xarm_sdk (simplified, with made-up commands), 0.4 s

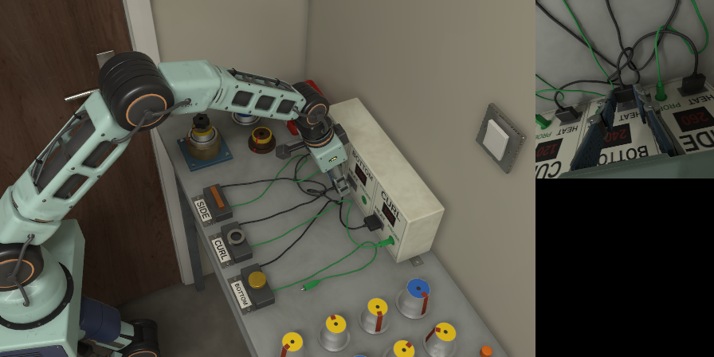R 661 222 65, 32 9 -94, -26 97 0, 32. Camera 386 -609 1083, 9 64 -76, 99 -14 0
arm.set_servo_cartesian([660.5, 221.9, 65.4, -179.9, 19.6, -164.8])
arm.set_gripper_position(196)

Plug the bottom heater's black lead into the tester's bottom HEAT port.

arm.set_servo_cartesian([680.9, 226.6, 67.1, -180.0, 21.5, -164.8])
arm.set_gripper_position(1)
